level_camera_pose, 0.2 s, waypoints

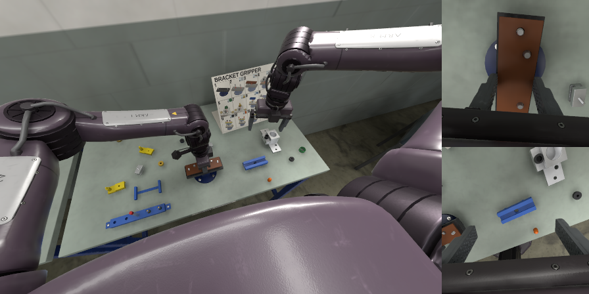R 175 444 377, 0 100 0, 100 0 -4, 110. L -78 594 289, 0 100 0, -29 0 96, 49. Base. Camera 677, 0 84 54, 100 0 0
R544611344500600500600500496110 L481648322500600500471500596049 B500500500

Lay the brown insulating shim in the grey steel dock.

L481651322500600500471500596039
